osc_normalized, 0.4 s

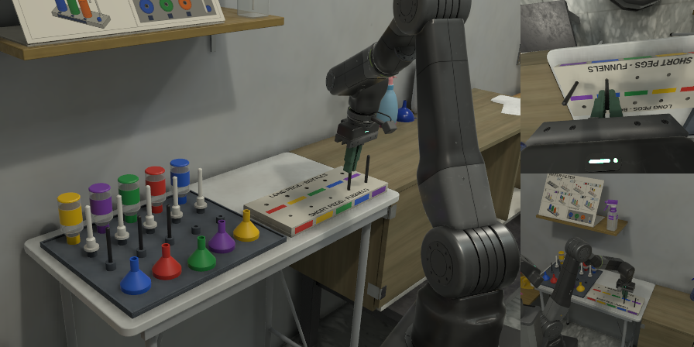R 450 -354 89, 13 -2 -99, 20 98 0, 7. Base. Camera -124 902 641, 51 -76 -39, -82 -57 2

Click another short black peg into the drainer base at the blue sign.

[-0.001, -0.004, -0.077, 0.000, 0.000, 0.000, 1.00, 0.000, 0.000, 0.000]
